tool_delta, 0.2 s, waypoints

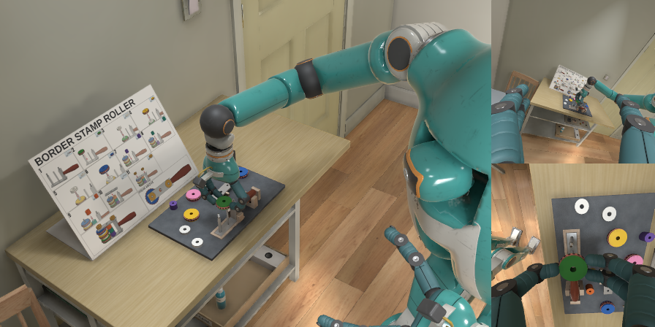R -96 914 1003, -1 100 -1, -81 0 59, 32, tips 0 -26 129, 12 23 131, -12 23 131. L 124 601 501, -69 7 72, 63 -43 65, 126, tips 0 75 145, 12 -74 147, -12 -74 147. Base. Camera 993, -3 62 78, 100 5 0

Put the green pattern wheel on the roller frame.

R513500501500500500486t500505498i500494498m500495498 B500500500
